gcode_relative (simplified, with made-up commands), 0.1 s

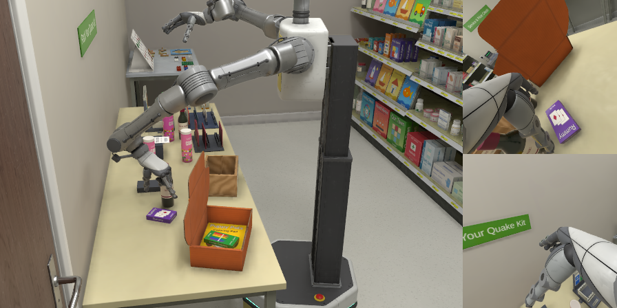R 577 -122 559, 58 50 -64, 78 -58 25, 104, tips 9 -10 133, 25 112 135, 7 113 135, -11 113 131. L 541 448 104, -5 -10 -99, 95 -31 -2, 73, tips 9 10 133, 16 -111 135, 7 -47 80, -11 -44 71. Base. Camera 152 1898 907, 8 -91 -41, -100 -9 -1

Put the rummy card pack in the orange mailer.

T2 G91 G1 X-0.2 Y0.2 Z-3.1 A0.0 B0.0 C0.0 S73.0
